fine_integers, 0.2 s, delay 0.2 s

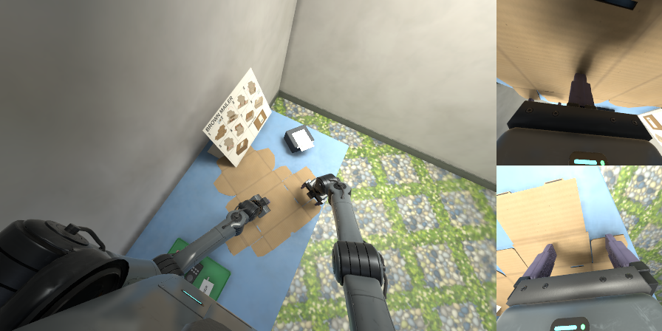R 545 -143 833, 0 0 -100, -43 -90 0, 94. L 404 31 820, 49 -23 -84, 43 90 0, 0. Base. Camera 209 28 1772, 32 18 -93, 49 -87 0
54492,-14298,83314,-30599,6918,-49,9379,40422,3131,82025,5681,25094,-1679,0,0,0,0

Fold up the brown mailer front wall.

54450,-14360,81938,-30586,7027,-70,9374,39937,3406,80741,5720,25282,-1609,21,-1,1,1
